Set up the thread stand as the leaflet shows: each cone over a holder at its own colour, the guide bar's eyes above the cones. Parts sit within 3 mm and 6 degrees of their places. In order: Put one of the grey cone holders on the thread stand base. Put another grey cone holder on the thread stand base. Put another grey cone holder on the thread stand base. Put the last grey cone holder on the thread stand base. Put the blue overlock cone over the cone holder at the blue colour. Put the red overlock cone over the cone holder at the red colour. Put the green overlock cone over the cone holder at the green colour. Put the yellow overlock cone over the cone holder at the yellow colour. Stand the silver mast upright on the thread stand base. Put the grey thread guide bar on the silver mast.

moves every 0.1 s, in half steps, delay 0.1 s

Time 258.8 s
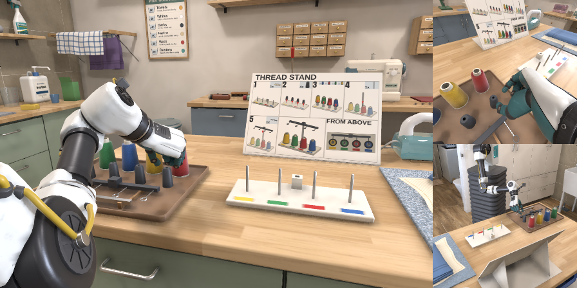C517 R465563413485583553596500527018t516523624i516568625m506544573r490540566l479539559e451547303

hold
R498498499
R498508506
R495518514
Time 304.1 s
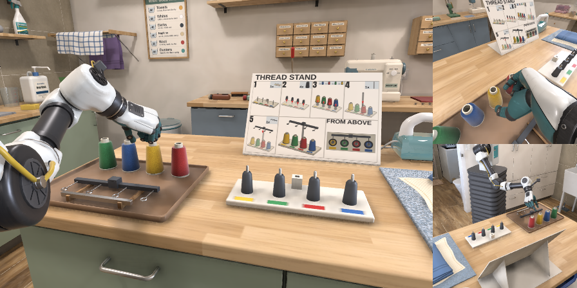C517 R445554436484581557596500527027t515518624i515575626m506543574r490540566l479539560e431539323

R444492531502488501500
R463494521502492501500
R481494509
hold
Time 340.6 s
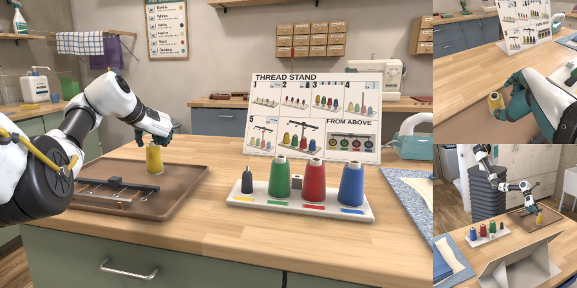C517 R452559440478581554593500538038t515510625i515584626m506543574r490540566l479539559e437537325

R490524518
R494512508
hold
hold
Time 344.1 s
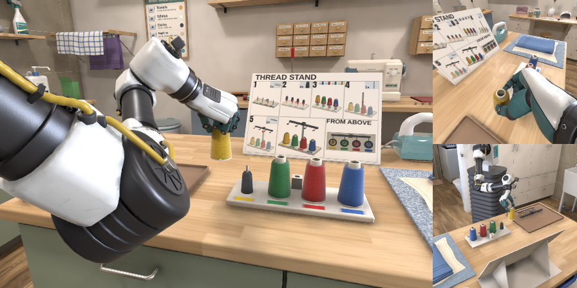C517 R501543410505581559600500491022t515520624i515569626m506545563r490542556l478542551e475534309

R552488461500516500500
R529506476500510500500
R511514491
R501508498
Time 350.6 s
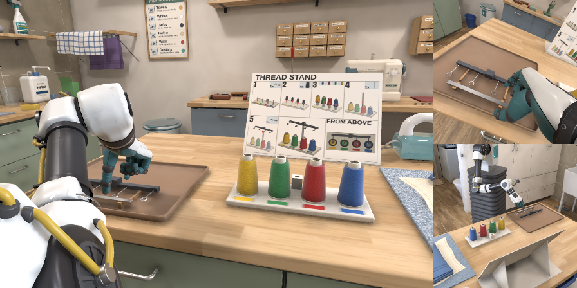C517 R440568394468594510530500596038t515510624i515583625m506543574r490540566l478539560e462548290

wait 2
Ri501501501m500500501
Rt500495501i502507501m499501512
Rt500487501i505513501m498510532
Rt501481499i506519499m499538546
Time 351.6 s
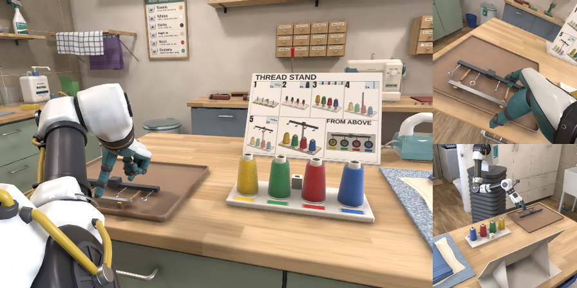C517 R440568394467594510529500596095t515489623i523603625m506596626r490540566l478539560e462548290

hold
Rt500511501i500488500m500487500
Rm500487500
Rt500514501i500489500m500488500
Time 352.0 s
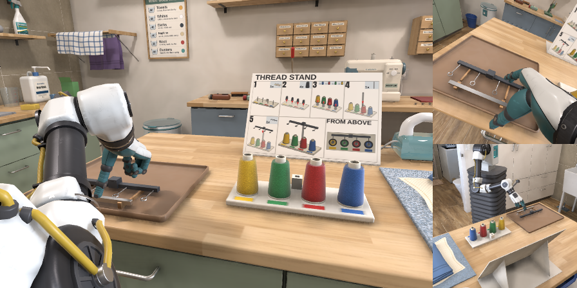C517 R440568394467594510529500596096t515491624i523601626m506602625r490540566l478539560e462548290

Rt500512500i501489500m500488500
Rt500512500i500488500m500488500
Rt500512500i500489500m500488500
Rt500511500i500488500m500488500
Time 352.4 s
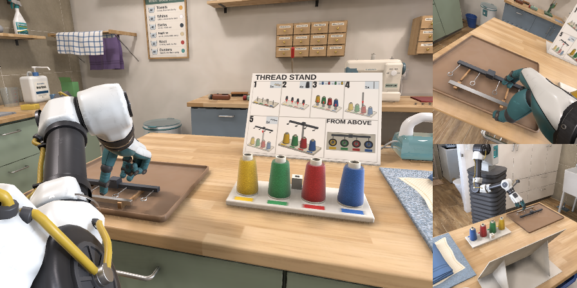C517 R440568394467594510529500596061t515508625i524583626m506584625r490540566l478539560e462548290

Rt500510500i500488500m500488500
Rt500509500i500488500m500488500
Rt500510500i500494500m500495500
Rt500506500m500498500
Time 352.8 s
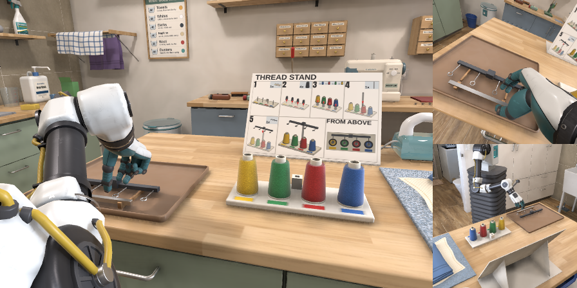C517 R440568394467594510529500596033t515521625i524569626m506569625r490540566l478539560e462548290

Rt500503499i500496499m500497499r500500499l501500499
Rt500503500i500498500m500497500r500501500l501500500
Rt500504499i500498499m500498499
Rt500502500i500501500m500500501r500500501
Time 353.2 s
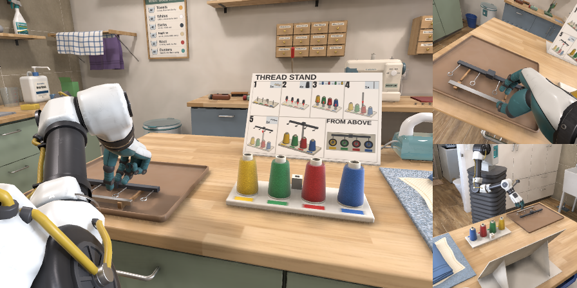C517 R440568394467594510529500596022t515527624i524564625m506565625r490540565l479539559e462548290

Rt500503499i500498499m500498499r500499500
R496504499t500499500i500502500m500501500
R493518500t500504499i500499500m500498499r500500499l500500499
R489530502t500509498i499497500m500496499r500500497l500500497
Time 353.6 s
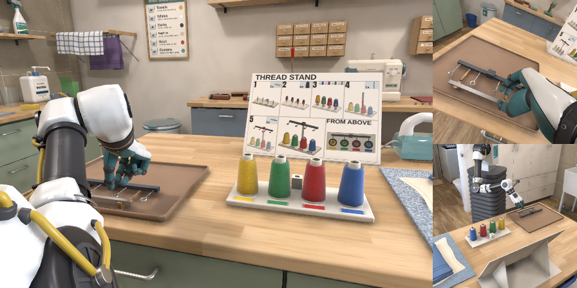C517 R440569394467594510529500596019t515530624i524564625m506564625r490540566l479539560e461548290

R486538502t501512497i499494499m500494498
R486536502t500496501i500501500m500502501r500500501l500500501
R486532502i501504501l500500502
R490520500i501504501
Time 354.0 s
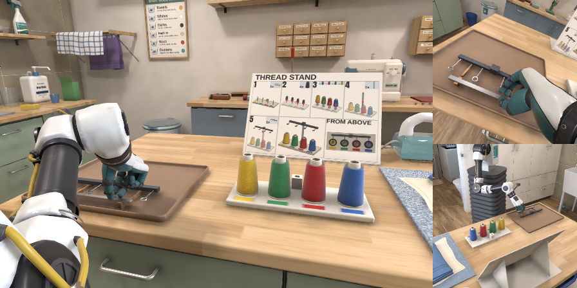C517 R437576395467594510529501596011t516535623i523562624m506562624r490540565l479539558e456550289

R494508501
hold
R498498499
hold
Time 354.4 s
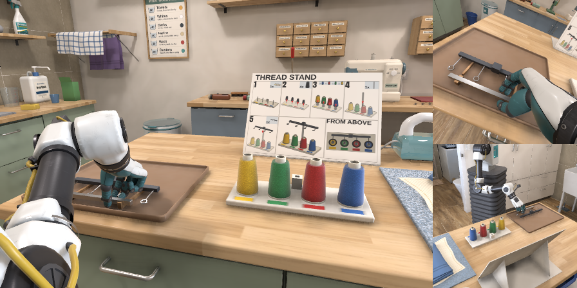C517 R437579395467594510529500596019t515530624i524564625m506564625r490540566l479539559e454551289

Rt500504500i500495500m500496500
hold
Rt500504500i500495500m500496500
Rt500503500i500495500m500496500
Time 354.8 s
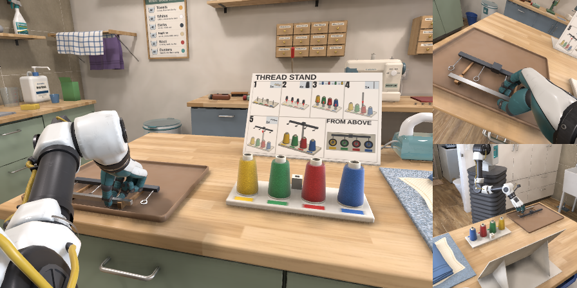C517 R437579395467594510529500596012t516533624i524560625m506560625r490540566l479539559e454551289

Rt499503500i500495500m500496500
Rt499503500i500495500m500496500
Rt500499500i500500499m500495500
Rt500503499i499498499m500499499
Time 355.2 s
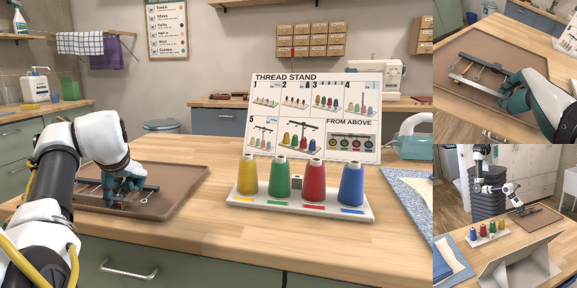C517 R437579395467594510529500596007t515534625i524556626m506557625r490540566l479539559e454551289

Rt501508497i499496498m500499498r500501498l500500499
Rt501512496i499494498m500498498r500500497l501500497
Rt501511497m500497499r500500497
Rr500500497l501500497
R498490499r500500497
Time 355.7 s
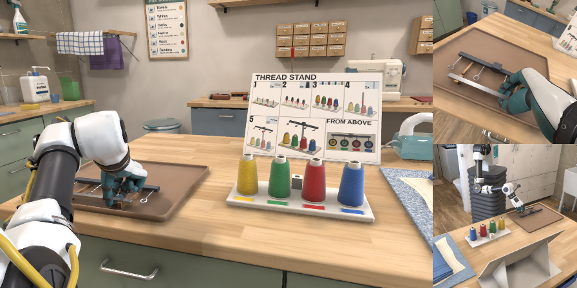C517 R437579395467594510530500596006t515535624i524556625m506557625r490540563l479539557e454551288

R498476499m499496498r500500497l500500498
R497456500
R497438500r500501497l500500498
R512428504499498494500
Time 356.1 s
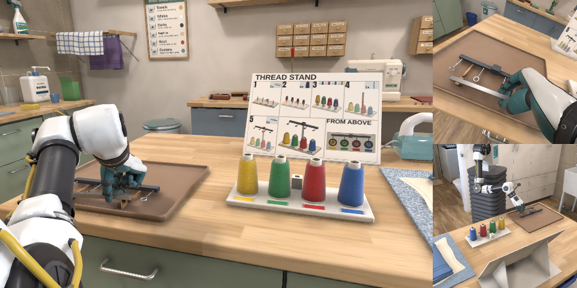C517 R437575395467594510530500595006t515535624i524556625m506556624r490540560l479540554e455551289

R536426511495498482500m500497499l500501498
R561434518492498473500r499501498
R577446522490498466500
R586454527488498462500
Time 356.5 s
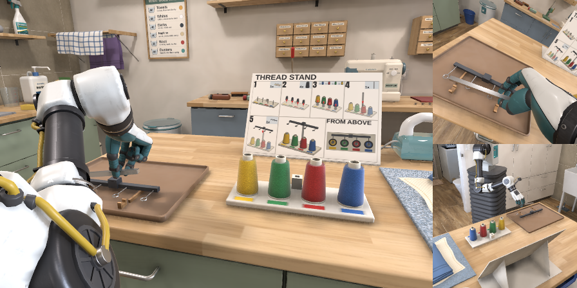C517 R444561397477597507529500596006t515535624i524556625m506557625r490541557l479540552e460547297

R588456528486498461500r500502499l500501499
R586456527486500461500
R588456525487500459500
R586458524489498460500
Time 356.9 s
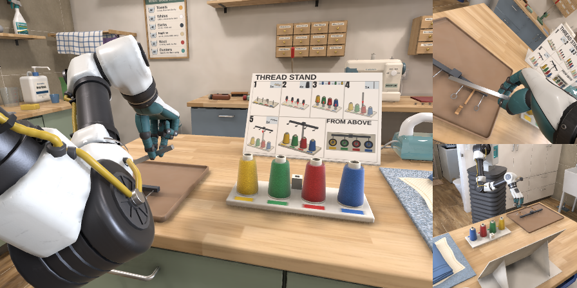C517 R463553403504600498528501596006t515535624i524556625m506557625r490543556l478541551e465540309

R588460525489498460500
R588460525489498460500
R588460525489498460500
R588458525487498459500
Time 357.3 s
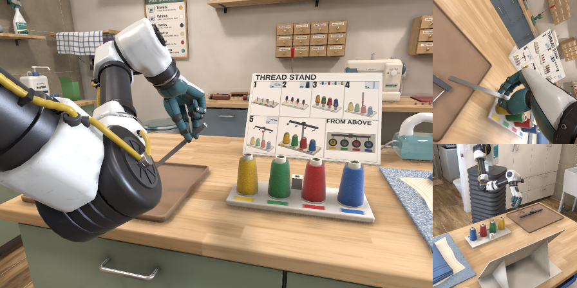C517 R483545408531595489527502596006t515535624i524556625m506557625r490543556l478542551e465534318

R588460525487498459500
R588462525489498460500
R589462523490498459500
R592460523490498459500
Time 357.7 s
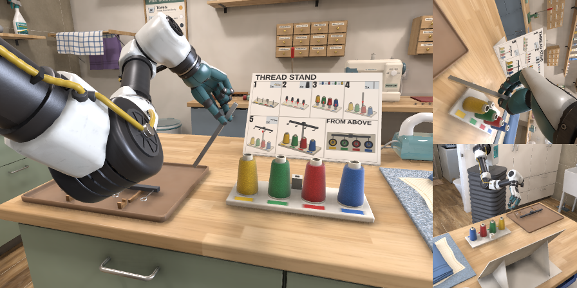C517 R502537413555581482527504596006t515535624i524556625m506557625r490543556l478542551e464528326

R593464521489498460500
R597474512489498463500
R603488497491498467500
R601502481494498474500
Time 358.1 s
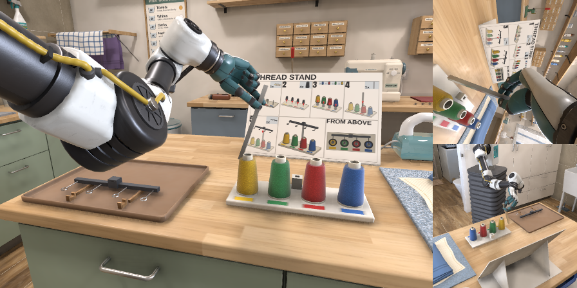C517 R522530417575562476527505596006t515535624i524556625m506557625r490543556l478542551e465521332

R590516470497498483500
R569522465
R550520467
R532514476501498498500
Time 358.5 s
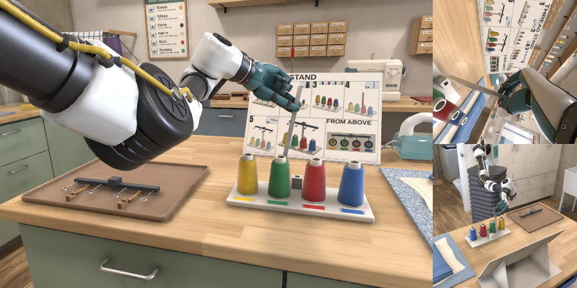C517 R542533413582551474527505596006t515535624i524556625m506557625r490543556l478542551e474520327

R519508484
R507504490
hold
hold
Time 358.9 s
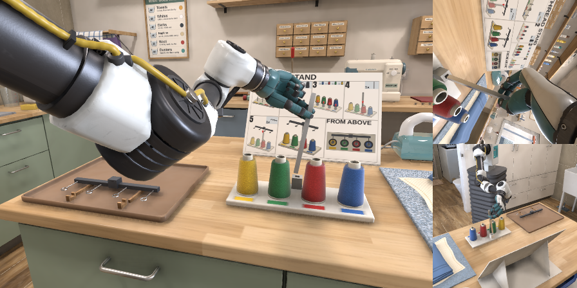C517 R547536409583550475526504596006t515535624i524556625m506557625r490543556l478542551e478521323

hold
hold
hold
R496494495
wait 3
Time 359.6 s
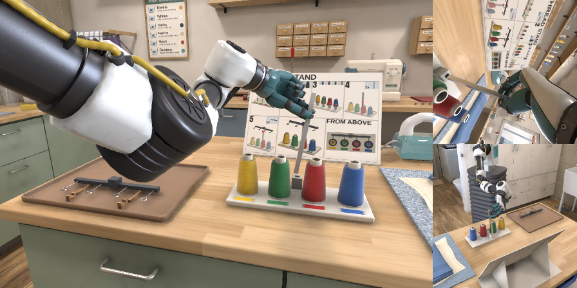C517 R547536409583550475526504596006t515535624i524556625m506557625r490543556l478542551e478521323

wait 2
R495496497
R494498498
R496500499
R498500499
R502500497
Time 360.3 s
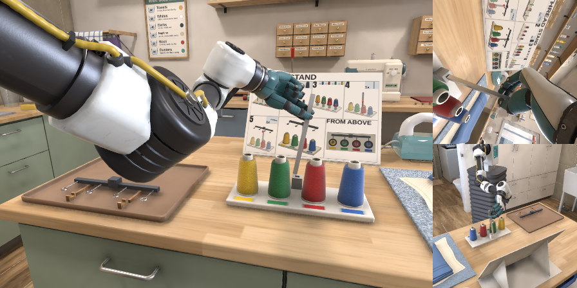C517 R546536409583550475526504596006t515535624i524556625m506557625r490543556l478542551e478521323

R504500498
R506500499
R504500498
R502502497
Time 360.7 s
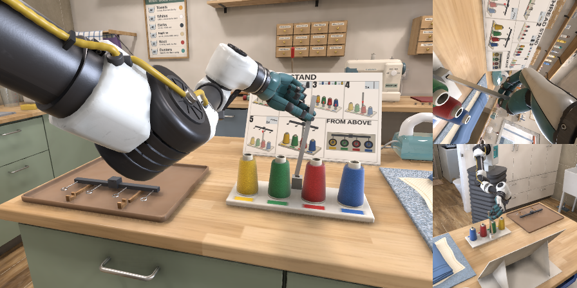C517 R548537410583550475526504596006t515535624i524556625m506557625r490543556l478542551e478521323

R502500497
R502500497
R498498496501500498500
R495498497501500496500
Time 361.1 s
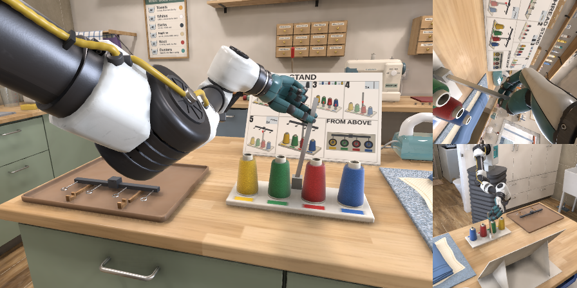C517 R548538410583550475526504596006t515535624i524556625m506557625r490543556l478542551e478521323

R491496496502500494500
R489496495502500494500
R489496495502500494500
R488496496502500494500t500510497i498495499m500495498
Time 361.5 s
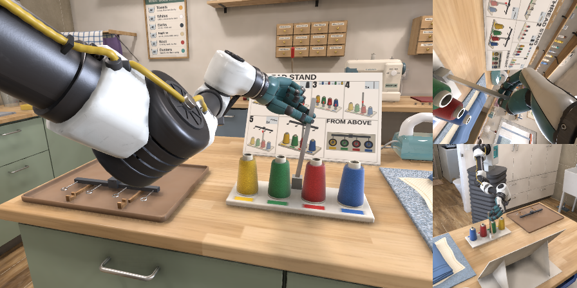C517 R547538409585547476526502596006t515535624i524556625m506557625r490543556l478542551e477522322

R488498496500500493500
R489498495500500493500
R489498495502500494500
R489496495502500494500
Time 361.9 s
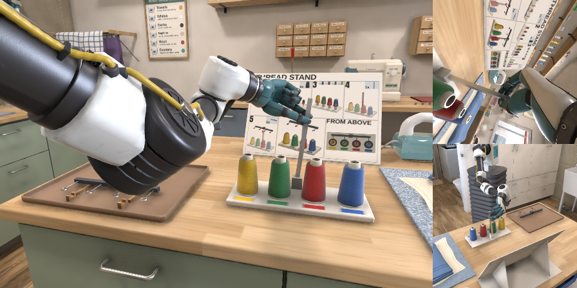C517 R545539409587544476526500596006t515536624i523556626m506557625r490543556l478542551e477524321

R488496496502500494500
R489496495500500493500
R491498496500500493500
R491498496502500494500
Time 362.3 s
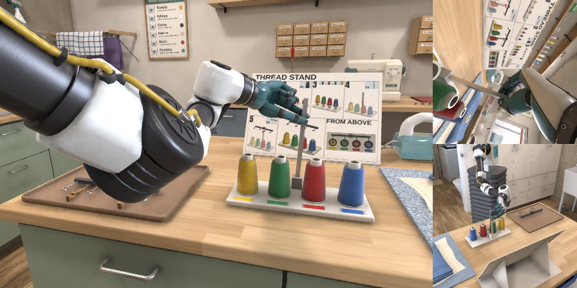C517 R543539409589540476526498596006t515535624i523556626m506557625r490543556l478542551e476525320

R492500497
R493502495501500496500
R495506497
R497508498
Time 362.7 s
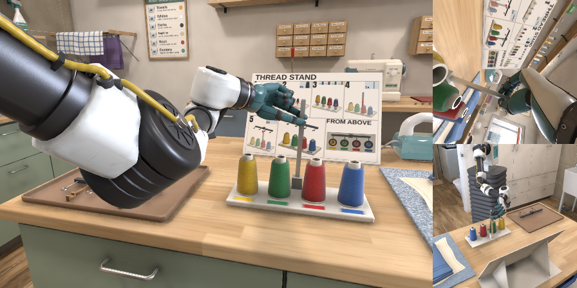C517 R542540408590537477526497596006t515535624i523556626m506557625r490543556l478542551e475527319

R500506497
R498506496
R498508496
R498508496
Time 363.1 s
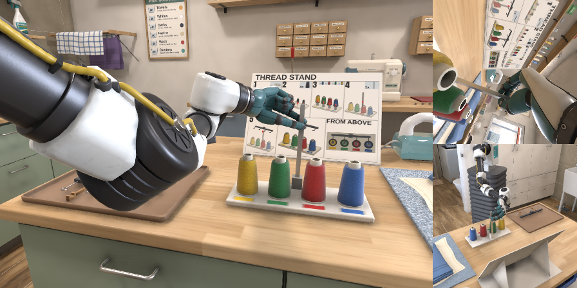C517 R542542408590537477526497596006t515535624i523556626m506557625r490543556l478542551e475527319

R498506496
R497506498
hold
hold
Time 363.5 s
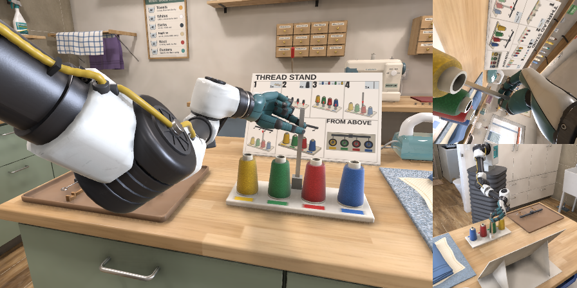C517 R542544408590537477526497596006t515535624i523556626m506556625r490543556l478542551e474528319

hold
Rt500505499i500497499m500498499
Rt501500500i500499500m500499500
Rt500498500i500502500m500502500
Rt500496500i500504500m500504500
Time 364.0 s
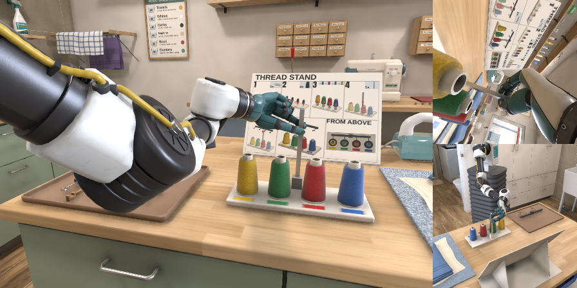C517 R542544408590537477526497596007t515534624i524556626m506557625r490543556l478542551e474528319

Rt500490500i501513500m500512500r500499502l500499501
Rt500487500i500515499m500514500r500497503l501497503
Rt500491500m500511500r500498506l501498505
Rr500499504l500499503
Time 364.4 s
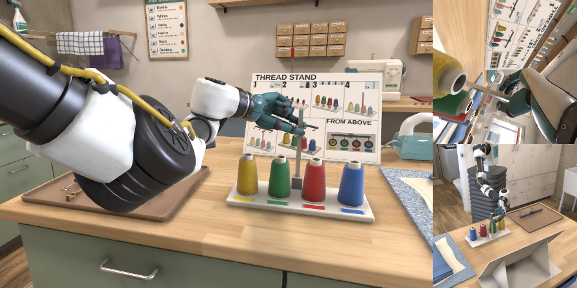C517 R542544408590537477526497596027t515525624i524568626m506568625r490542557l478540552e474528319

Ri500502500l500500502
Rr500500502l500501503
R490498498500500503500
R471500499503500507500r500500502
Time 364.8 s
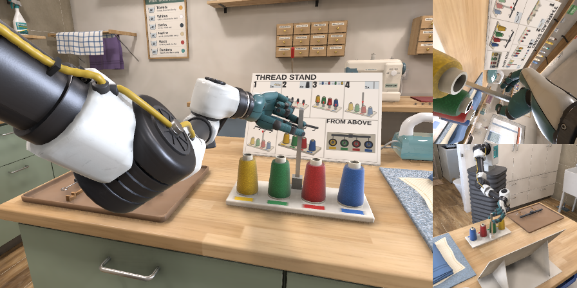C517 R542544408590537477526497596037t515521624i524573625m506573625r490541562l478539556e474528319

R446504501504500512500r500500502l501500501
R424508503505502518500r500500502
R408510506505502521500r500500502l500499501
R397512508506500523500l500499501
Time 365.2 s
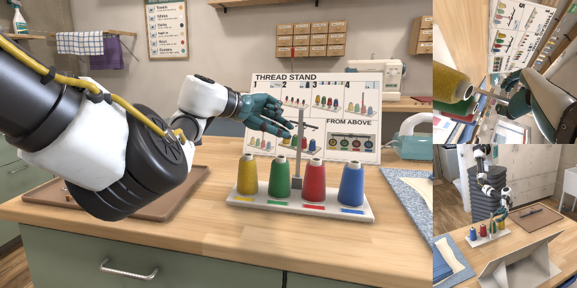C517 R533546409586545477527497596037t515521624i524573625m506573625r490540564l479540559e471530319

R393512506506500523500
R391512506507500525500
R392512507507502525500
R392514507507502525500
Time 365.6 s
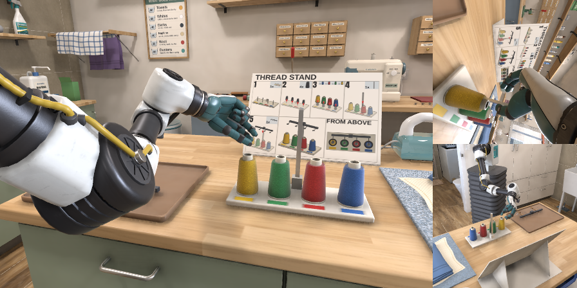C517 R511550411578559480527497596037t515521624i524573625m506573625r490540566l479539560e461535320

R391514506506500526500
R391514506506500526500
R393514506506500526500
R393514506506502523500
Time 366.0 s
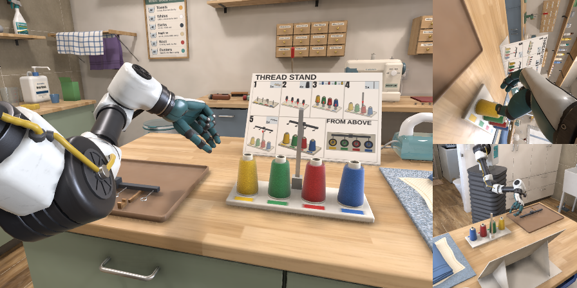C517 R489554413566573482528498596037t515521624i524573625m506573625r490540566l479539560e450538321

R392514507506500523500
R392514507507500525500
R393516506507500525500
R394514504506502526500
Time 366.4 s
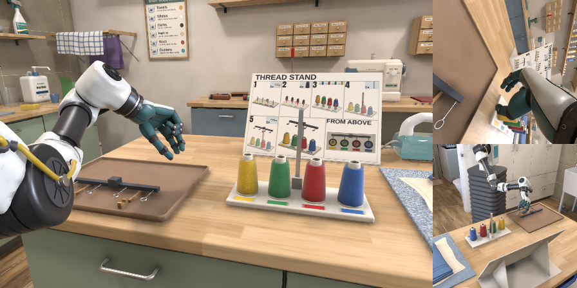C517 R466558415552584486528499596037t515521624i524573625m506573625r490540566l479539560e437540322

R393514506506500526500
R395514507507500525500
R401516506506500523500
R414512503505500521500
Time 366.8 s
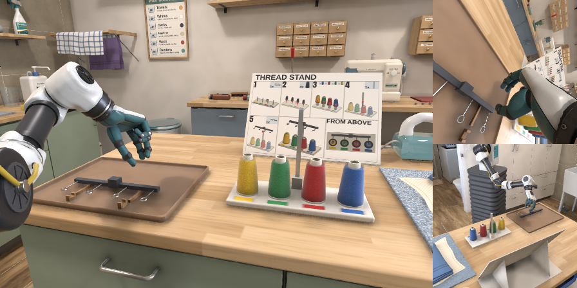C517 R444562416536593490529499596037t515521624i524573625m506573625r490540566l479539560e425539322

R432508503504500515500
R450504502505500511500
R471502499503500507500
hold
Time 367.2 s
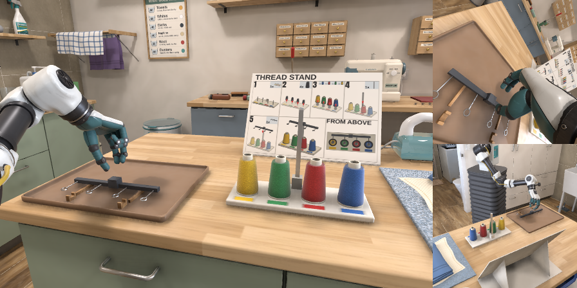C517 R429565418526596492529500596037t515521624i524573625m506573625r490540566l479539560e417539321

R497498498
hold
hold
R502508497
R505522496
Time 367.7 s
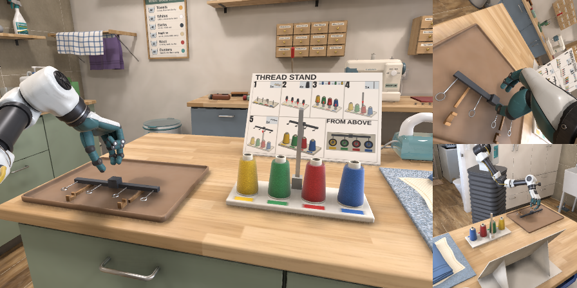C517 R428565418524597493529500596037t515521624i524573625m506573625r490540566l479539560e416539321

R509536494
R509538494
R509534494
R506526495
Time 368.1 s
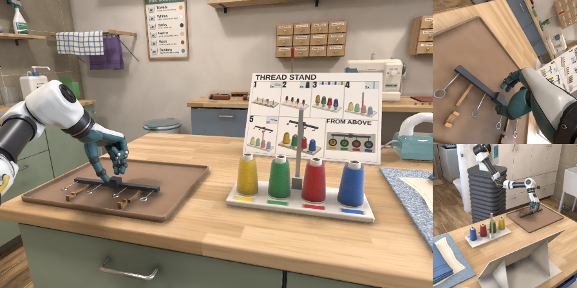C517 R430573417524597492529500596037t515521624i524573625m506573625r490540566l479539560e418540319

R502512497
hold
hold
Rt500505500i500496500m500495500
hold
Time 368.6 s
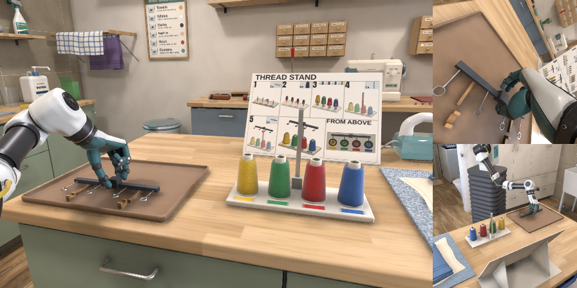C517 R430576417524597492529500596037t515521624i524573625m506573625r490540566l479539560e419541318

Rt500505500i500496500m500495500
Rt500504500i500496500m500495500
Rt500504500i500496500m500495500
Rt500504500i500496500m500495500
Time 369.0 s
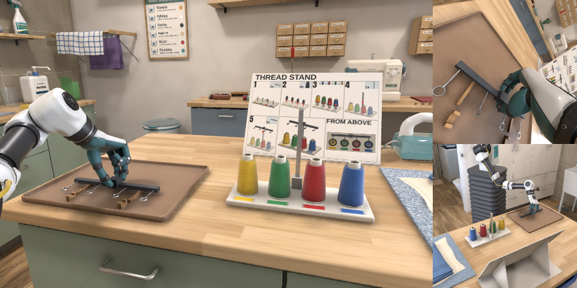C517 R430576417524597492529500596026t515527624i524568625m506567625r490540566l479539560e419541318

Rt500504500i500496500m500495500
Rt500499500i500496500m500499500
Ri500496500m500500499
Rt500503499i500501500m500498499
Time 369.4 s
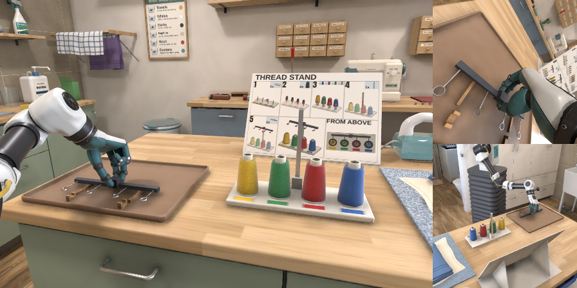C517 R430576417524597493529500596020t515528625i524563625m506563626r490540566l479539560e419541318

Rt500509498i500500499m500496499r500500499l500500499
Rt501513497i499498499m500494498r500500497l501500497
Rt501513497i499495499m499493498
Ri499494499r500500497l501501497
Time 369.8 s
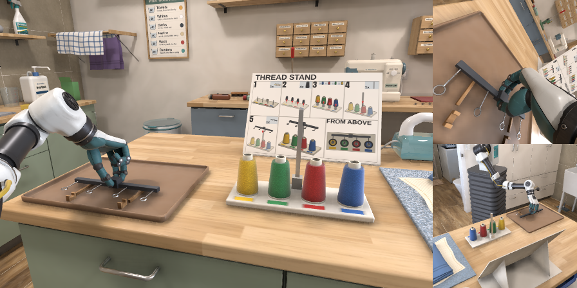C517 R430576417524597492529500596018t515530624i524563625m507563626r490540564l479539558e419541318

R498488499m499493497r500500497l501501497
R498476499
R498456499r500500497l500500498
R498440496
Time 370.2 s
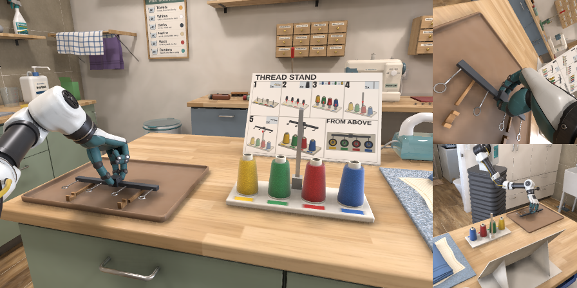C517 R430574417524597493529500596017t515530624i523563625m506562625r490540561l479540555e419541319

R497420498r500501497l500500498
R497404498
R503390500
R511388498t500512497r499501499l500501499
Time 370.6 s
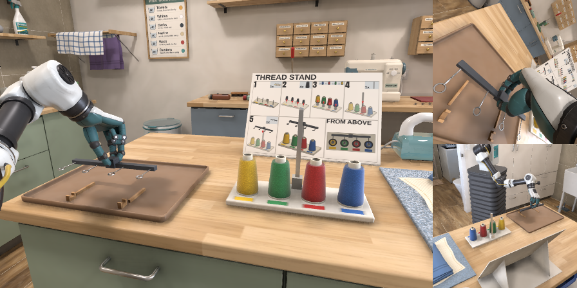C517 R430560417524597493529500596017t515530624i523563625m506562625r490541558l479540552e418538322

R532392496
R556406493
R581426493r500501499l500501499
R598450493
